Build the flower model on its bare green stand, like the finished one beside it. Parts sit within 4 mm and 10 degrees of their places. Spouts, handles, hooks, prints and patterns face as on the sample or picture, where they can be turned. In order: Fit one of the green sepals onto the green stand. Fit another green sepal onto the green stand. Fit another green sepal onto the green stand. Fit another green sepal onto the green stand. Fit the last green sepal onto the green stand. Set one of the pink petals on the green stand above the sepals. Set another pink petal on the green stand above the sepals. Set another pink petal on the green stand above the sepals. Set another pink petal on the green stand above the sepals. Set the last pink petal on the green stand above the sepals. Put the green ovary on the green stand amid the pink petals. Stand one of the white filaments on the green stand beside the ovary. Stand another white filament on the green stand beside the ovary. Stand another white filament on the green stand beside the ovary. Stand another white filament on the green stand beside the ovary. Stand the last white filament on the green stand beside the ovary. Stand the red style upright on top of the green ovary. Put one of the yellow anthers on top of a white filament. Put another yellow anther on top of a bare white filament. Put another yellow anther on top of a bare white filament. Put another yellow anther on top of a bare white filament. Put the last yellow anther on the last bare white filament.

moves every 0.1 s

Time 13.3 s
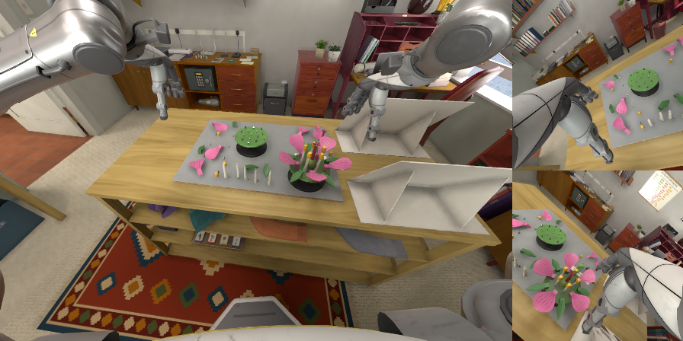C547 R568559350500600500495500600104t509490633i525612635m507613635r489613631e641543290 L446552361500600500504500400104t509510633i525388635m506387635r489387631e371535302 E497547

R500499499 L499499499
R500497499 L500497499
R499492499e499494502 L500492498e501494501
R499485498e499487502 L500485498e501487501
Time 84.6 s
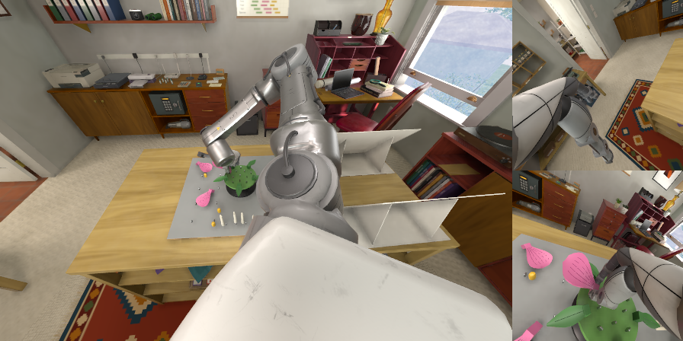C545 R470644396488599508531496595002t517539634i518565635m507548568r489547560e529535381 L359552245500600500590500456104t509510633i525388635m506387635r489387631e376536151 E435545

Rt504528488
R500498498t504528488
Rt504528488i505471486
Rt504528488
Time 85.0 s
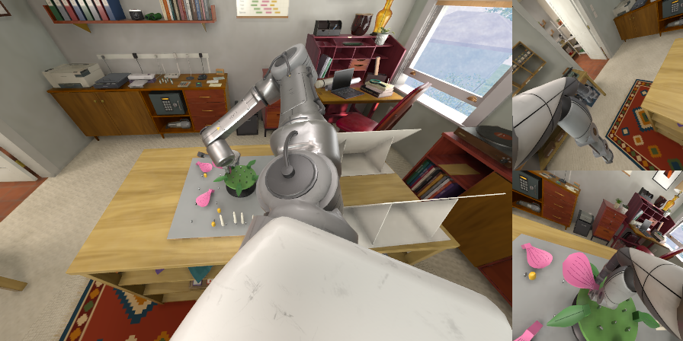C545 R470644396488599508531496595002t517538634i517565635m507548568r489547560e529535381 L359552245500600500590500456104t509510633i525388635m506387635r489387631e376536151 E435545

Rt504528487
R501500498500501501500t504528487
R502503499499503502500t504528487
R502506499498503502500t504528488
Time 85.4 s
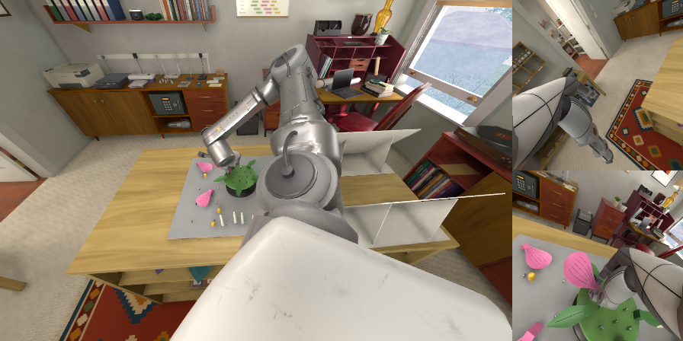C545 R470645397486599507533498594002t517538634i517565635m507548568r489547560e529535381 L359552245500600500590500456104t509510633i525388635m506387635r489387631e376536151 E435545

R501509499t504528488
R501509499t504528488
R501507499t503528488
R501507499t503528488
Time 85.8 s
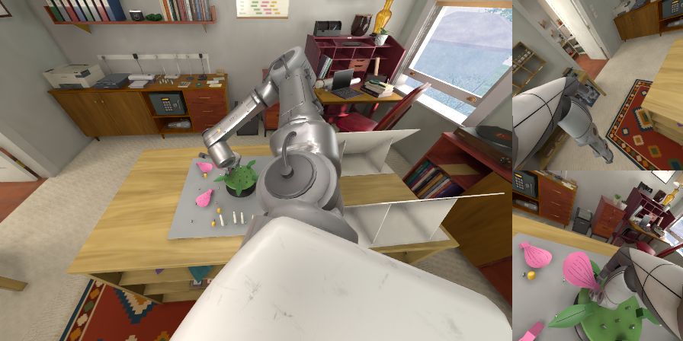C545 R470646397486599507534498594002t517539634i517565635m507548568r489547560e528537382 L359552245500600500590500456104t509510633i525388635m506387635r489387631e376536151 E435545

R501507499t503528488
Rt503528488
Rt503528488
Rt503528488
R501504499t501515495i502485495
R501500499t500499500i500499500
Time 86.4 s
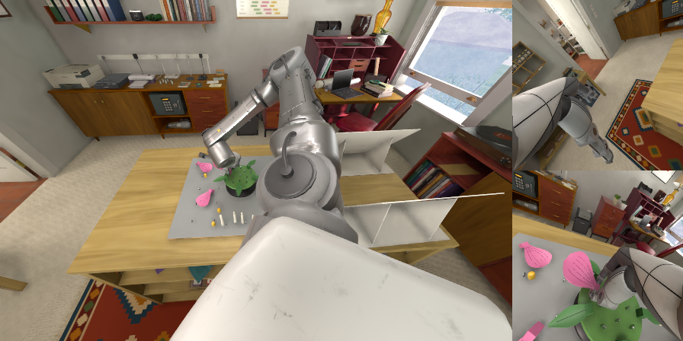C545 R470646397486599507534498594002t517538634i517566635m507548568r489547560e528537382 L359553245500600500590500456104t509510633i525388635m506387635r489387631e376536151 E435545

R501498499i500501500
hold
Rt500500499
Ri500501500
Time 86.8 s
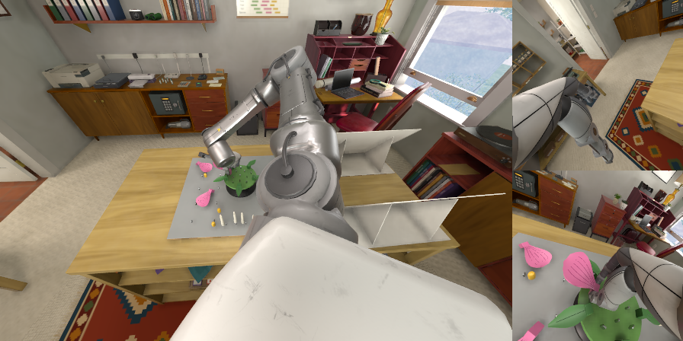C545 R470646396486599506534499594006t516536633i517567635m507548568r489547560e528536381 L359552245500600500590500456104t509510633i525388635m506387635r489387631e376536151 E435545

Rt500497500i500503500
hold
Rm500500501
Rt500498501i499500500m500500502r500498505
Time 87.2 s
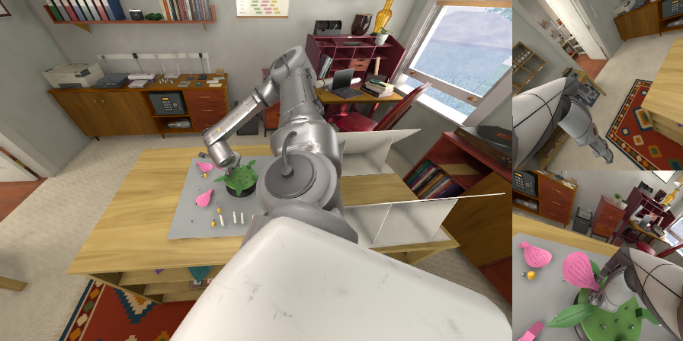C545 R470646396486599506534499594009t516534634i517570635m507548568r489547561e528536381 L359552245500600500590500456104t509510633i525388635m506387635r489387631e376536151 E435545

R500490499500501501500t499495501i499503500m500499507r500497507
R500476499501501502500t499493500i500505500m500499505r500497507
R497464502502502503500t499494500m500499508r500499505
R490458506503503505500r500500504
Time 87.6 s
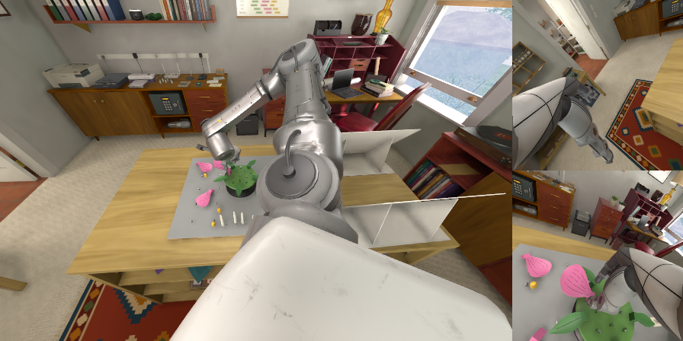C545 R468635398483598509536498593018t515527634i517575635m507547577r489543569e533532380 L359552245500600500590500456104t509510633i525388635m506387635r489387631e376536151 E435545

R480464512503503507500i500501500m500500505
R469479519504503507500e484496502
R462495524504504507500e470504505
R460507525504504507500e465512506
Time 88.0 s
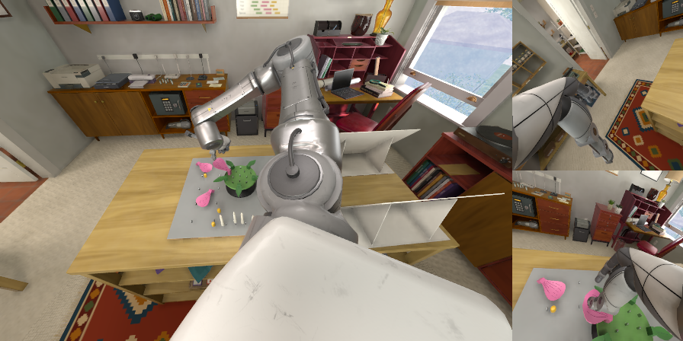C545 R454628407473595515541497591019t514526634i517576635m507547580r489544571e528530381 L359553245500600500590500456104t509510633i525388635m506387635r489387631e376536151 E435545

R463515524503504507500e468520506
R465518523504503508500e465521504
R466521523504503508500e463522502
R466523522504504508500e463527501
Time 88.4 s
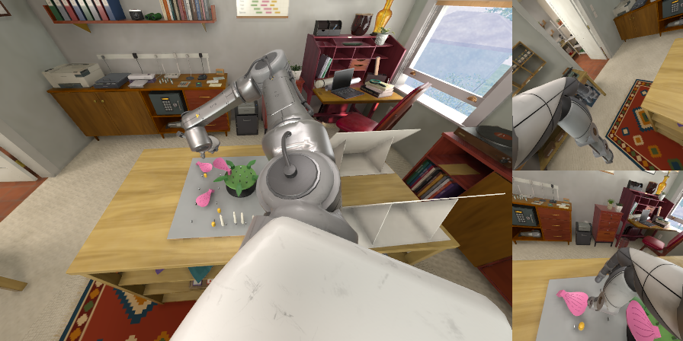C545 R438636418464591520546498589019t514526634i517576635m507547580r489544571e515538382 L360552245500600500590500456104t509510633i525388635m506387635r489387631e376536150 E435545

R467526521504504508500
R469531519504503508500
R475534516503503507500
R482534511503503507500
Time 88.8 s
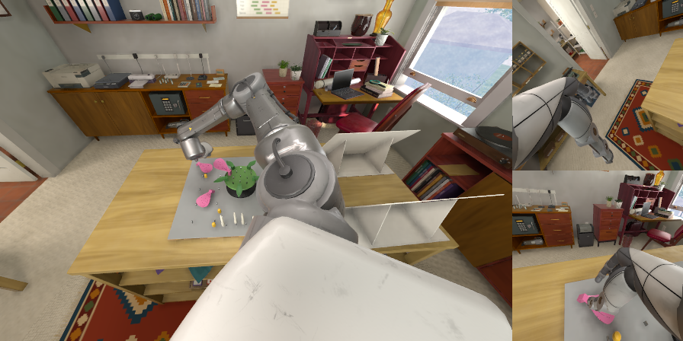C545 R426651427457586526551499586019t514526634i517576635m507547580r489544571e502551381 L360554245500600500590500456104t509510633i525388635m506387635r489387631e377536150 E435545

R490530506503502506500
R497523502502501504500
R500514499
hold
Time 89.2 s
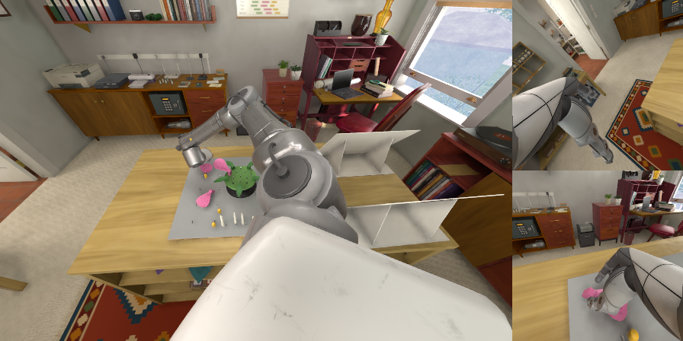C545 R424659428453584528552500585019t514526634i517576635m507547580r489544571e497560380 L360553245500600500590500456104t509510633i525388635m506387635r489387631e377536150 E435545

hold
hold
R497506502t501504500i500497500
R494512504500501501500t501505500i500495500
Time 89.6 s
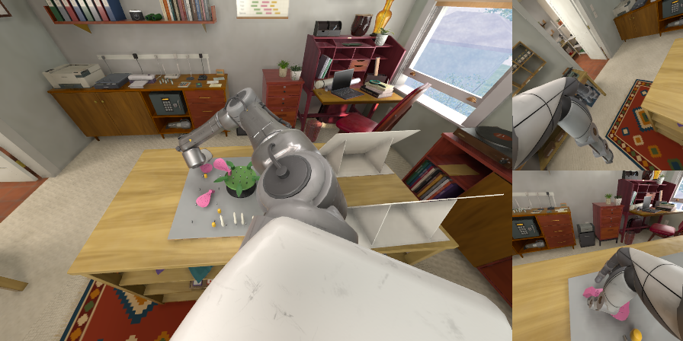C545 R422662429453583528552500585016t515528634i517574635m507547580r489544571e496561379 L360553245500600500590500456104t509510633i525388635m506387635r489387631e376536150 E435545

R494512503t501505500
R496507502t501504500i500495500
R499502500t501504500i500495500
R501499499i500495500
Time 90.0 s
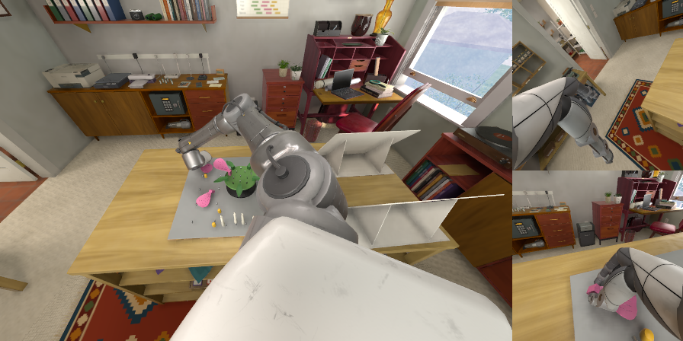C545 R421665430452583529553501585008t516533634i517568636m507547580r489544571e493565378 L360554245500600500590500456104t509510633i525388635m506387635r489387631e377536150 E435545

Rt500504500i500495500
Rt500504500i500495500
Rt500501500
R500499499t501510497i502489496m500500499r500500499
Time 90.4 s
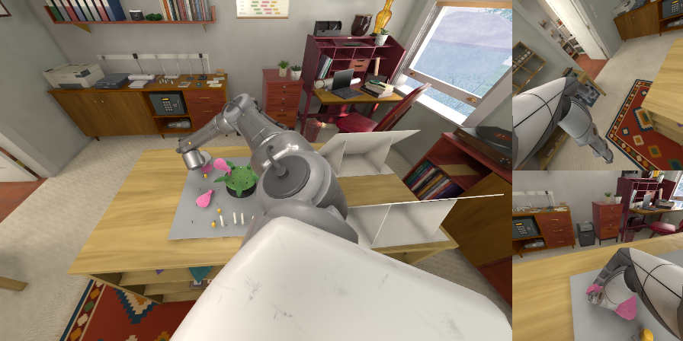C545 R421665430452583529553501585005t516535635i517565636m507547580r489544571e493565378 L360553245500600500590500456104t509510633i525388635m506387635r489387631e376536150 E435545

Rt502522492i504478491m500500497r500500497
Rt504531487i506471486m500500496
R501497499t503530487r500500497
R501493499t503529487i506471486m500500497r500500497
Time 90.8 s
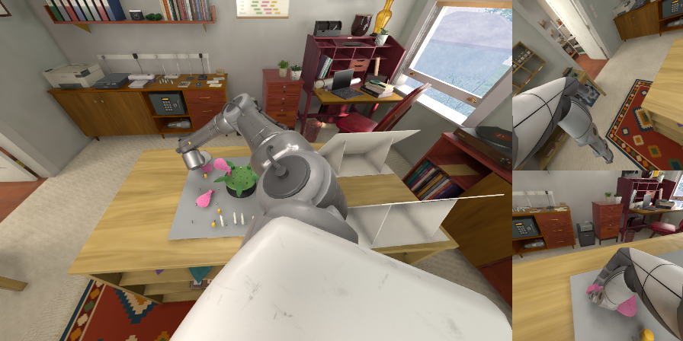C545 R421664430452583529553501585001t517538633i517563635m507547576r489544567e493565378 L360553245500600500590500456104t509510633i525388635m506387635r489387631e377536150 E435545

R501482498499501498500t503528488m500500497r500500497
R501469498497502497500t503527488m500500497r500500497
R505456496495503495500t503527488m500500497r500501497
R509448493493504494500t503527488m500500497r500501497
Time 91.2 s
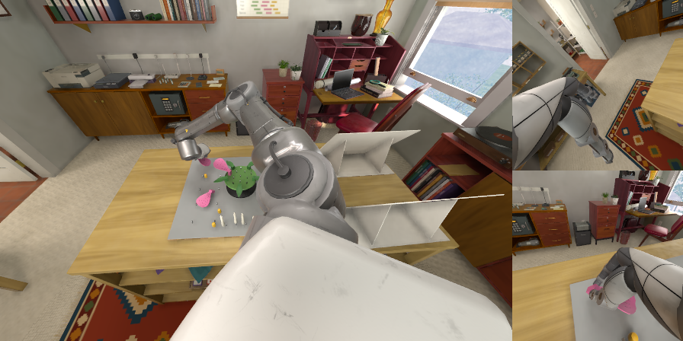C545 R422650429458587526556502583000t517539633i517562635m507547572r489544563e496557380 L360553245500600500590500456104t509510633i525388635m506387635r489387631e377536150 E435545

R516446489492504493500t502527488m500500497r500501497
R523450484492504492500t502527488m500500497r500501498
R530458479492505492500t502527489m500501497
R536467475492505492500t502527489r500501499
